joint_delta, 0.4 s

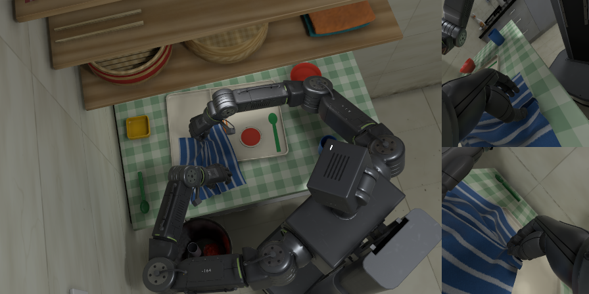R joints 70 14 -69 82 69 -66 -2, 549 76 838, 0 -1 -100, 43 90 -1, 0, tips 12 34 105, 19 42 106, 4 42 106, -11 38 102, -23 40 92. L joints 72 57 -82 113 110 -67 -61, 396 138 807, -1 -1 -100, 34 94 -1, 32, tips 13 -18 104, 18 -63 105, 3 -63 105, -11 -64 102, -23 -66 92. Torso joints 599. Base. Camera 9 363 2277, 31 -20 -93, -67 -74 -6

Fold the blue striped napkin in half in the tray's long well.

Rt503521491i498489495m500493497r500500501l500500500 L485506497488495509482503t500503500i500500500m500500500r500500500l500500500 B500500500
